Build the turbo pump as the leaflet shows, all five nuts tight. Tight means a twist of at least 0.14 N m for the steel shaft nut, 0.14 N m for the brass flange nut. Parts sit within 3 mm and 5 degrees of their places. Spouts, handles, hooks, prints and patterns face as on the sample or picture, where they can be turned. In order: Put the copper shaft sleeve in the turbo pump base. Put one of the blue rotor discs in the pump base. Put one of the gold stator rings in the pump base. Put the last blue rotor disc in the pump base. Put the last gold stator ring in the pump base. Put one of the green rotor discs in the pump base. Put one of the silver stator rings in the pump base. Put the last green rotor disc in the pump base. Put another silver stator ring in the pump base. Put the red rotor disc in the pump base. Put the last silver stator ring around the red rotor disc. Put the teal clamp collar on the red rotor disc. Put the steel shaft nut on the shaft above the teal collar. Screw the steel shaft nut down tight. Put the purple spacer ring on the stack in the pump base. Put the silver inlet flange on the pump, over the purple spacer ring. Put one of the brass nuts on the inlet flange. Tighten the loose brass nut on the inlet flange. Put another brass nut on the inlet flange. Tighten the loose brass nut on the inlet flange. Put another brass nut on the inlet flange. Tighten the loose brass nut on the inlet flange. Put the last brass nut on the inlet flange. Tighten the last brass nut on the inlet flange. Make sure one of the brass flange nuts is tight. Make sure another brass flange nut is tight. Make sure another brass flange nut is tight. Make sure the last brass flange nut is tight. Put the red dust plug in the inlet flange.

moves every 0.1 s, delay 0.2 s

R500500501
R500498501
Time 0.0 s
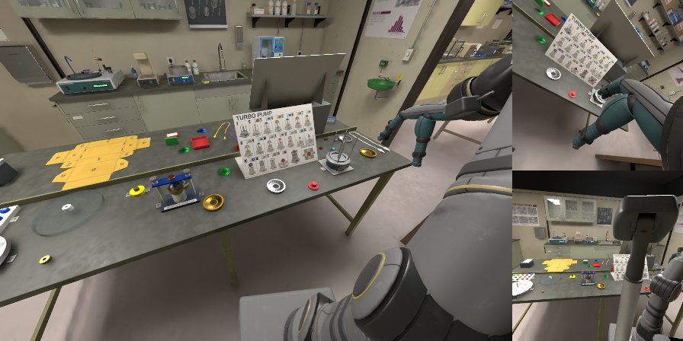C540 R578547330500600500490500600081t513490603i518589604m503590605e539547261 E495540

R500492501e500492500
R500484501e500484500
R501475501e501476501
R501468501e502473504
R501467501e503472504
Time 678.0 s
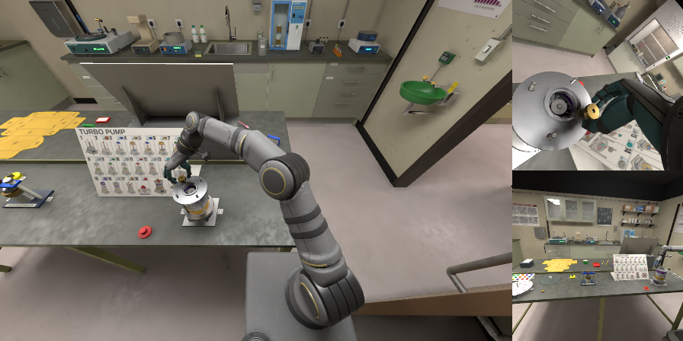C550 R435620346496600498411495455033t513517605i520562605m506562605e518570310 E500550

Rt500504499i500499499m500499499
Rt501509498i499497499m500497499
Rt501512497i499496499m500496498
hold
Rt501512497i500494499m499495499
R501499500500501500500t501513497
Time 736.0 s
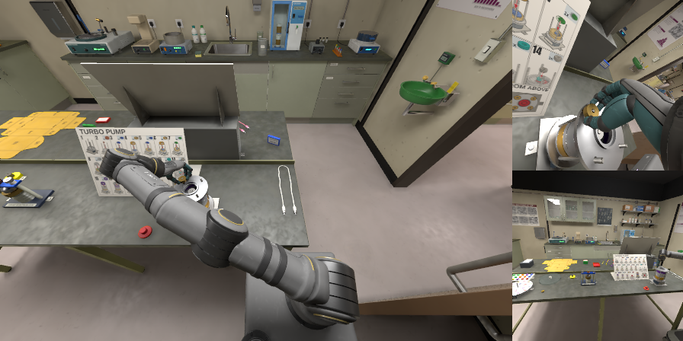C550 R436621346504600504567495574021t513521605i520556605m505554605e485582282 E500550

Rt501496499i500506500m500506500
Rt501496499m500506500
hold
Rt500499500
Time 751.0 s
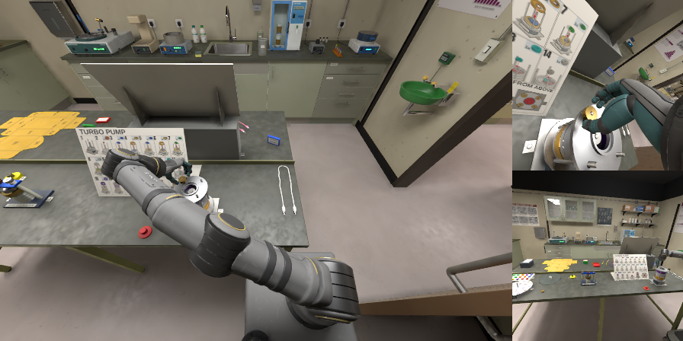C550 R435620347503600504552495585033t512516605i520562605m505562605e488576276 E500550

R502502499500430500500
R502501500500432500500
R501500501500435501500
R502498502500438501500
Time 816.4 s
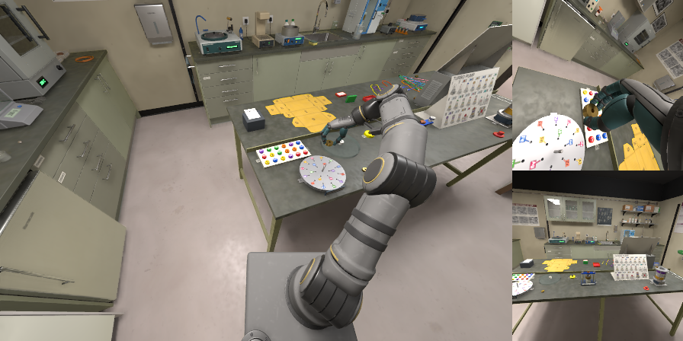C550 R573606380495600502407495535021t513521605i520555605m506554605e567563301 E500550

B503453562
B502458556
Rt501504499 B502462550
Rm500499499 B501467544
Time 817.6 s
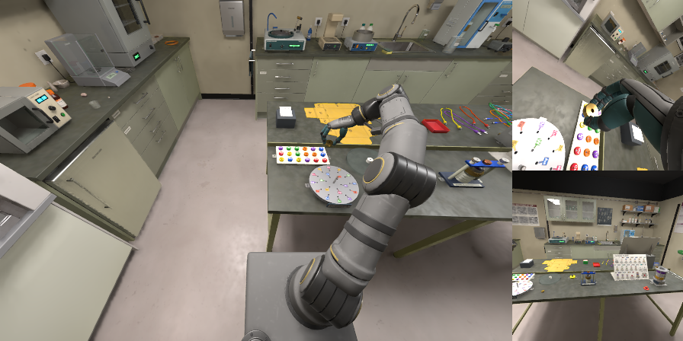C550 R573606380495600502407495535021t513521605i520556606m506554605e568563302 E500550

hold
Rt500503499i500498499
B500496500
B500491500
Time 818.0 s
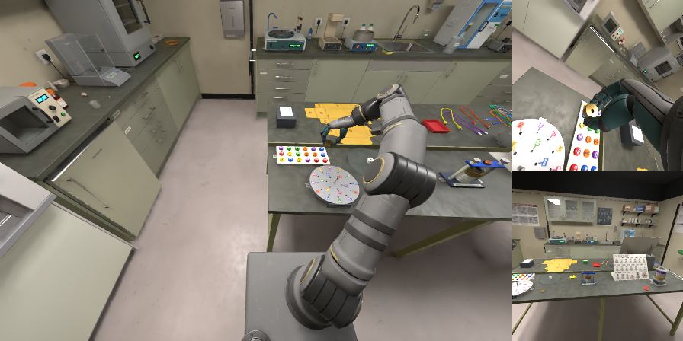C550 R573606380495600502407495535021t513521605i520556606m506554605e568563302 E500550

Rt501507499i499496499m500498500 B499484500
Rt501511498i499494499m499496499 B499477500
Rt501513497i499493498m499495498 B499471499
Rt501511497 B499465499
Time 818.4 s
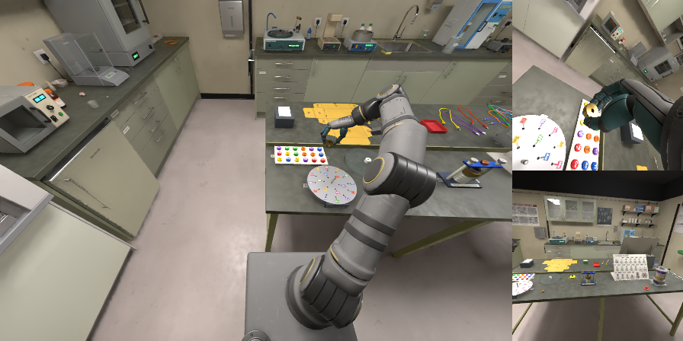C550 R573606380495600501407495535020t513522604i520555605m506554605e568563302 E500550

Rt501508498i499495498m500497499 B498459499
Rt501506499i499496499m500499500 B498453500
Rt501505499 B498448499
B498443499
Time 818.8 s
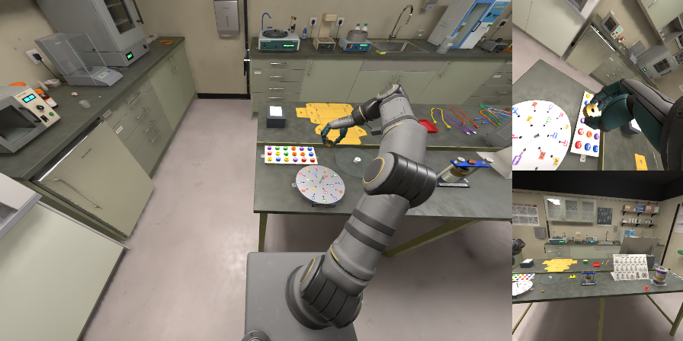C550 R573605380495600501407495535019t513522604i521555605m505554605e566563302 E500550

B498439499
Ri499496499 B498435499
B497431499
Rt500504499 B497427499
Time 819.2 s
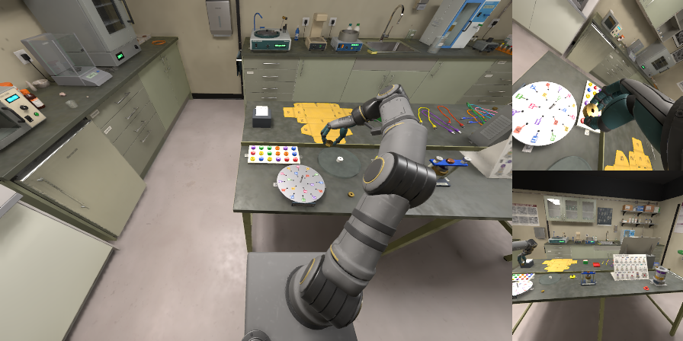C550 R573606380495600502407495535020t513522604i520556605m505554605e565563302 E500550

Rm500499500 B497425499
B497423498
Rt501506499 B497422498
B497421499
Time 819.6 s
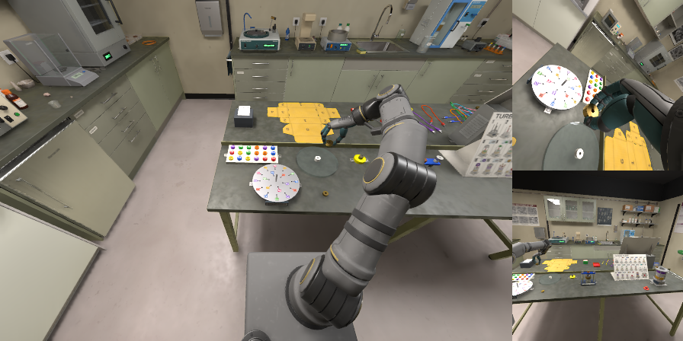C550 R573606380495600502407495535021t513521604i520555605m505554605e564563302 E500550

B497421499
Rt501505499 B497420499
B497421499
B497422499
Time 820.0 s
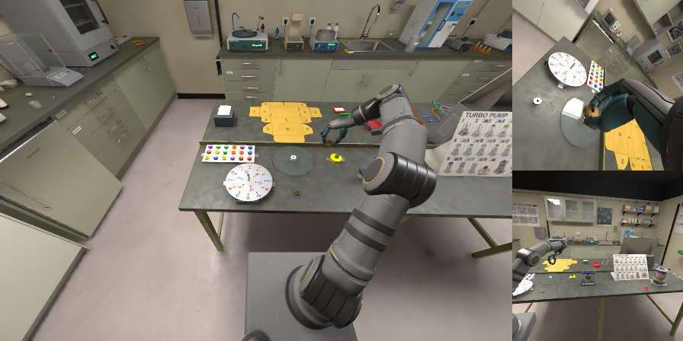C550 R573606380495600502407495535020t513522604i520556605m505554606e564563302 E500550

B497425498
B497427498
B497430499
B497433499
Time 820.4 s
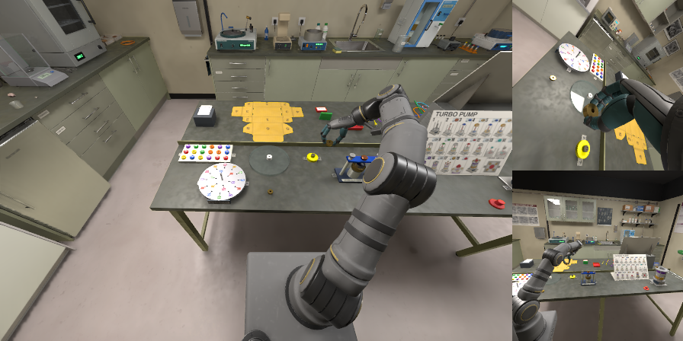C550 R573606380495600502407495535020t513522604i520556605m505554606e564563302 E500550

B497437499
B498441499
B498446499
B498451499
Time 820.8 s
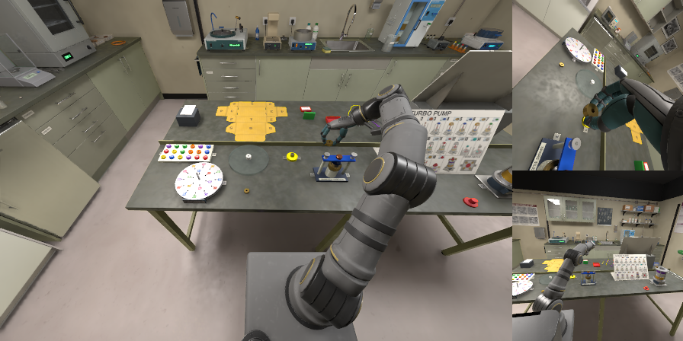C550 R573606380495600502407495535020t513522604i520556605m505554606e565563302 E500550

B498457499
B499463500
B499469500
B499475500
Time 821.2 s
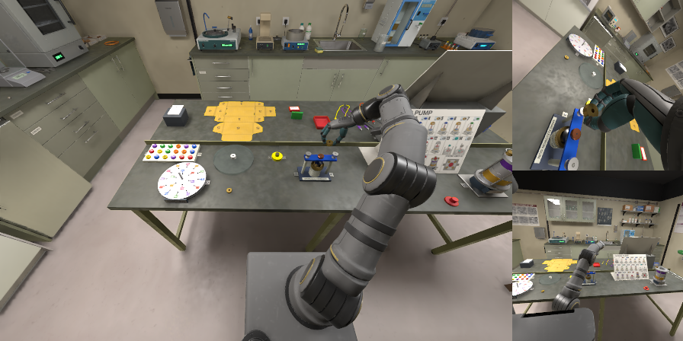C550 R573606380495600502407495535020t513522604i520556605m505554606e566563302 E500550

B499481499
B500488500
B500494500
B500496500
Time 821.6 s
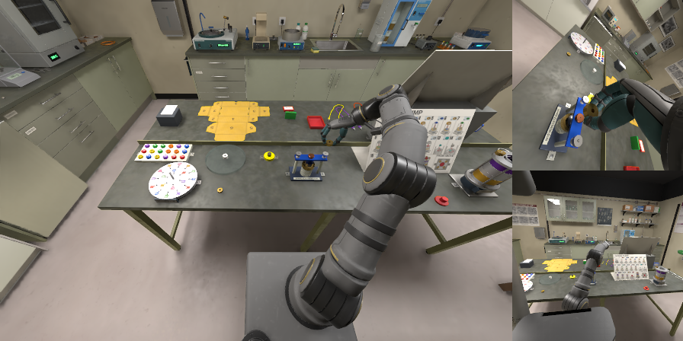C550 R573606380495600502407495535020t513522604i520556605m505554606e567563302 E500550

B500493499
B499486500
B499479500
B499472500
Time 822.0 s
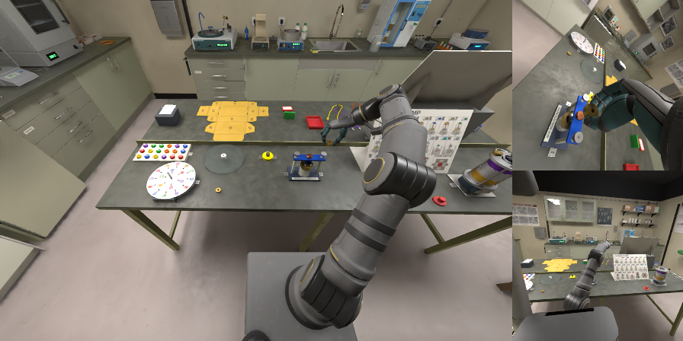C550 R573605380495600502407495535020t513522604i520556605m505554606e568563302 E500550

Rt500504499 B499466499
B498460499
B498455499
B498449499
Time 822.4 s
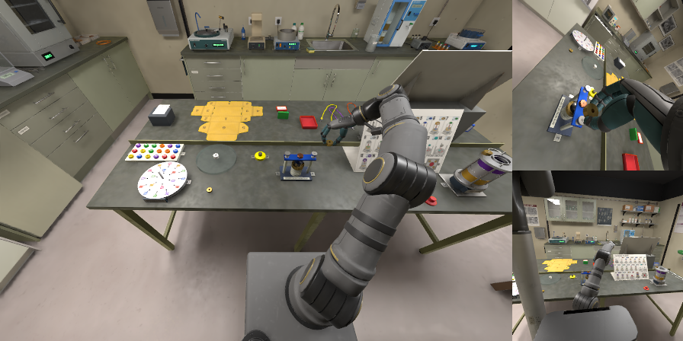C550 R573606380495600501407495535021t513521604i520555605m505554606e567563302 E500550

B498444499
Rt500506499m500498499 B498440499
B498436498
B497432498
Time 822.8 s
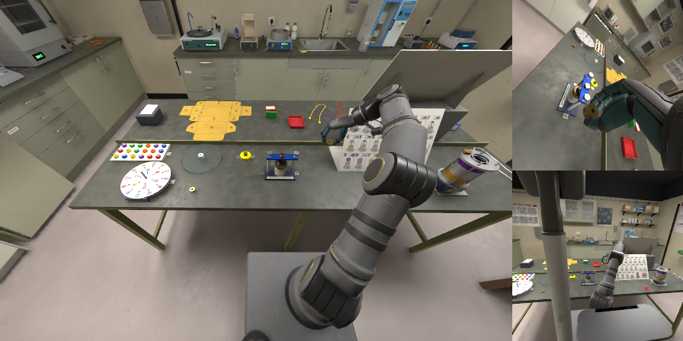C550 R573606380495600502407495535021t513521604i520555605m505554606e566563302 E500550

Rt501506499 B497428498
B497426499
B497424499
B497422499
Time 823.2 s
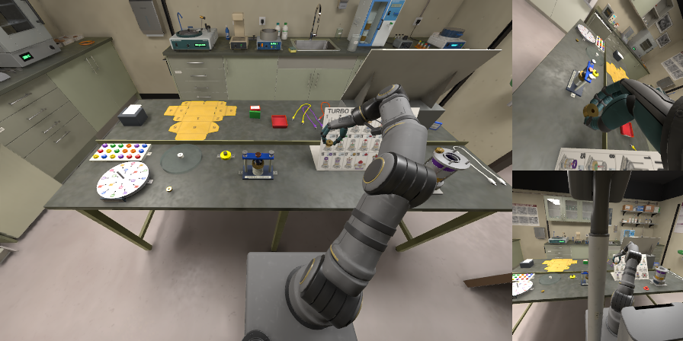C550 R573605380495600502407495535020t512522604i520555605m505554605e565563302 E500550

Rt501505499 B497421498
B497420498
B497420498
B497421498
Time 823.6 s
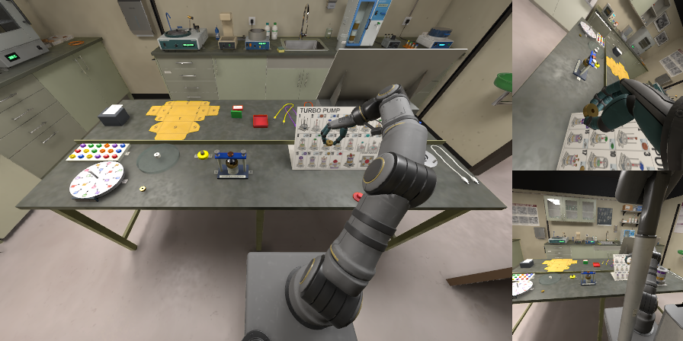C550 R573606380495600502407495535020t513522604i520555605m505554605e564563302 E500550

B497422498
B497424499
B497426499
B497429499
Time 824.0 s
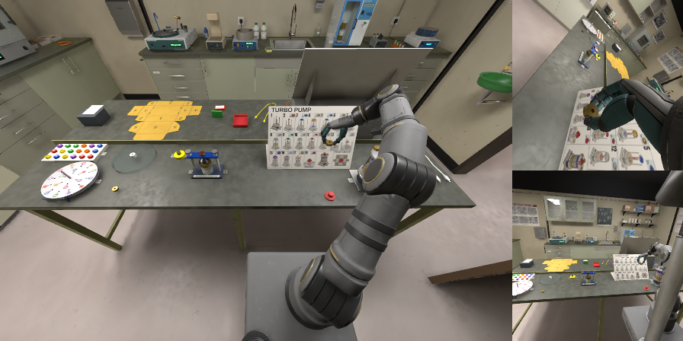C550 R573606380495600502407495535020t513522604i520555605m505554605e564563302 E500550

B497431498
B498435498
B498439499
B498444499
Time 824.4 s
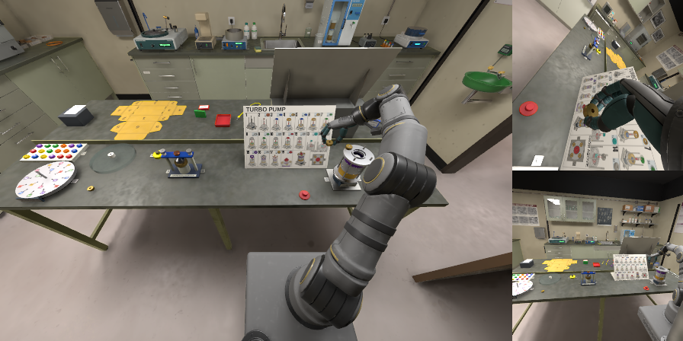C550 R573606380495600502407495535020t513522604i520555605m505554605e565563302 E500550

B498449499
B498454499
B498460499
B499466499
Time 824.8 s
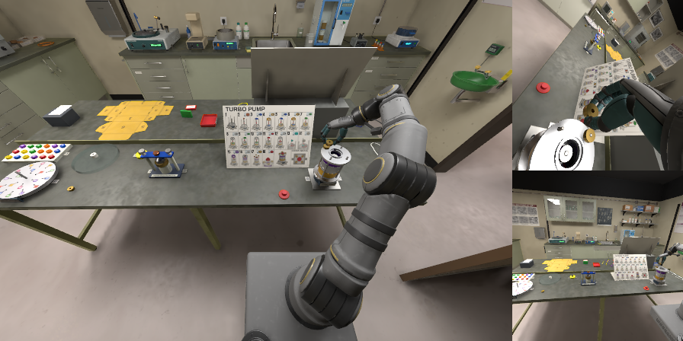C550 R573606380495600502407495535020t513522604i520555605m505554605e566563302 E500550

B499472499
B499478500
B499485500
B500492500
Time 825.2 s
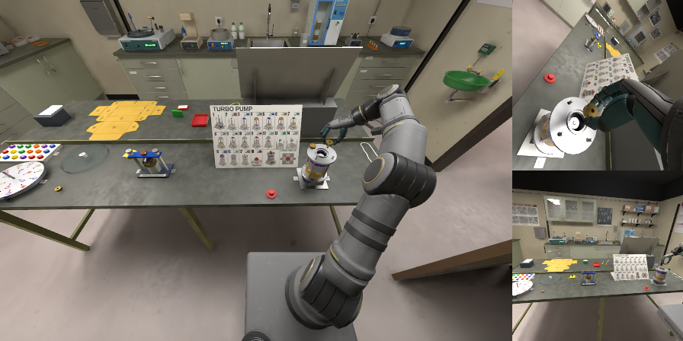C550 R573606380495600501407495535020t513522604i520555605m505554605e567563302 E500550

hold
hold
hold
hold
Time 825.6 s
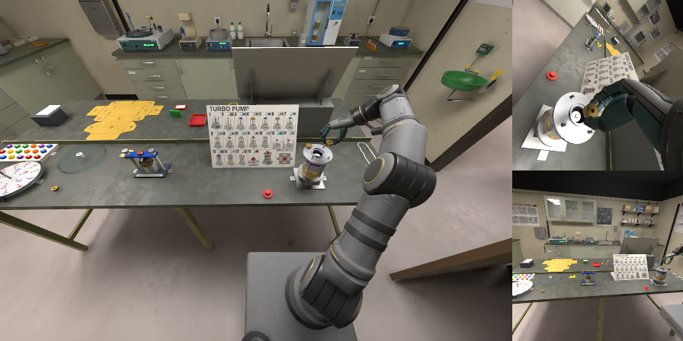C550 R573606380495600502407495535020t513522604i520555605m505554605e568563302 E500550

hold
R503501511500508500500
R506502522500516500500
R509506533500524500500
R510510537500527500500
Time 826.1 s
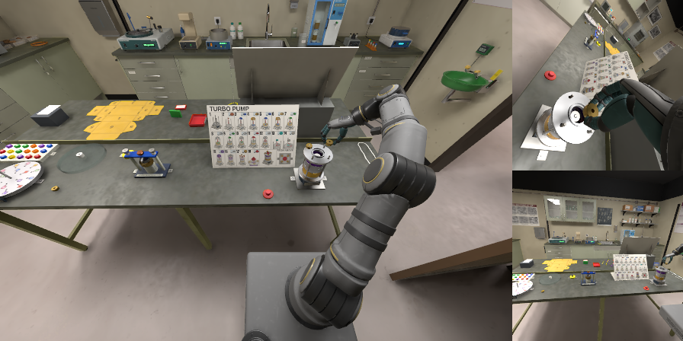C550 R573606381495600502408495539020t513522604i520555605m505554605e568563302 E500550

R508515529500522500500
R505519517t500505499
R502516507501506500500t500506499
hold
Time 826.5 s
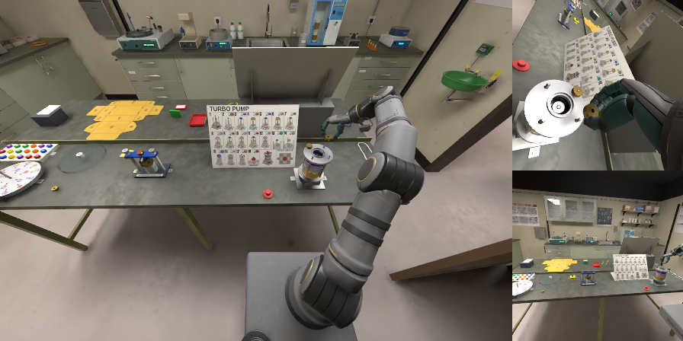C550 R576609392496600502422495562020t513522604i520555605m505554605e568567305 E500550

hold
hold
hold
Rt501504499
hold
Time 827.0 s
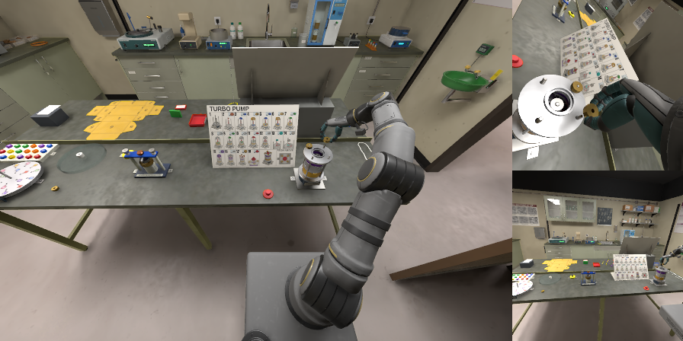C550 R576613393496600503424495564020t512522605i520555605m505554605e568567305 E500550

hold
Rt500506499
Rt500508498i499496499
Ri499495499m500498499
R499500500t501508499
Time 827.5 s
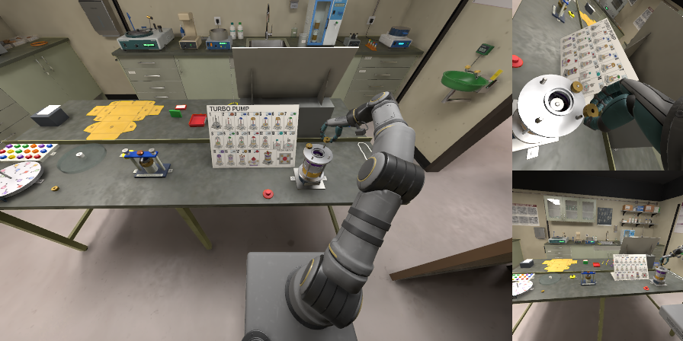C550 R576613393496600503424495564020t513521604i520555605m505554605e568567305 E500550

hold
hold
Rt501506499
Rt501505499i500496499m501499500
